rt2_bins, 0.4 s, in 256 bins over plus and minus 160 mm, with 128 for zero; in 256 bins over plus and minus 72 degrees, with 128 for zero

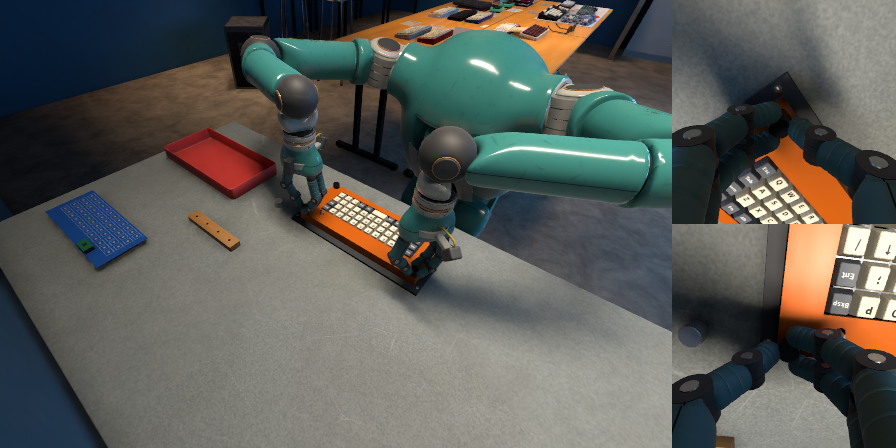R 516 -139 45, 0 -1 -100, -18 98 -1, 4, tips 0 -11 145, 12 10 146, -12 10 146. L 515 136 45, 0 0 -100, 81 -59 0, 4, tips 0 11 145, 12 -10 147, -12 -10 147. Base. Camera 887 257 501, -56 -46 -69, -64 76 1

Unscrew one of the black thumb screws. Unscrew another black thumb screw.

0 129 130 129 128 129 214 255 128 128 128 128 128 128 128 128 128 128 130 128 128 128 217 255 128 128 128 128 128 128 128 128 128 128 128 128
